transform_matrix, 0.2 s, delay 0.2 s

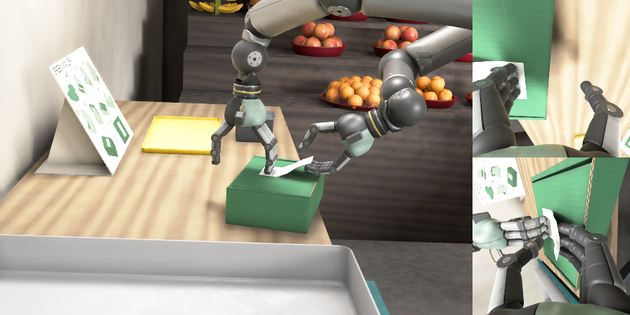R 502 70 902, 84 7 -54, -53 -4 -84, 23, tips 0 -21 145, 23 19 147, 0 20 148, -23 18 146. L 648 91 877, 3 0 -100, 100 8 3, 104, tips 0 60 145, 23 -63 146, 0 -62 146, -23 -62 146. Base. Camera 196 1544 1309, 29 -92 -27, -95 -32 4
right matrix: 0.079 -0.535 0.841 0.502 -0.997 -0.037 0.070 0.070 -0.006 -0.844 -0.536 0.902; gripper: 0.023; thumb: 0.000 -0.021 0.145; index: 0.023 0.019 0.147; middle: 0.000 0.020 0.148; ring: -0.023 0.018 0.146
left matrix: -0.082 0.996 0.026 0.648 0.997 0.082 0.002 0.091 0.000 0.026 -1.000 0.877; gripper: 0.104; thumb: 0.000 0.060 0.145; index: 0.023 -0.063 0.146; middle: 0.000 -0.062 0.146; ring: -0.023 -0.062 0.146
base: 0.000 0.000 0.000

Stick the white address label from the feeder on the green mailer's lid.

right matrix: 0.080 -0.538 0.839 0.499 -0.997 -0.038 0.071 0.070 -0.006 -0.842 -0.539 0.902; gripper: 0.020; index: 0.023 0.019 0.146; middle: 0.000 0.017 0.146; ring: -0.023 0.019 0.147
left matrix: -0.081 0.995 0.053 0.650 0.997 0.081 0.006 0.092 0.002 0.053 -0.999 0.871; gripper: 0.088; thumb: 0.000 0.059 0.145; index: 0.023 -0.055 0.147; middle: 0.000 -0.053 0.148; ring: -0.023 -0.053 0.148
